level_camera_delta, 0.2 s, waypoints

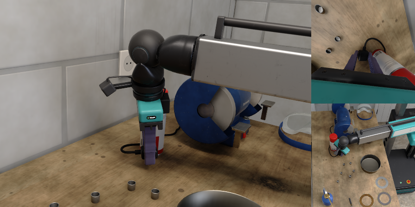R 8 335 653, 7 96 27, -14 -26 96, 40. Camera 376, 2 31 95, 100 -7 0

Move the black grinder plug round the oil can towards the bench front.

R522500504500482500490
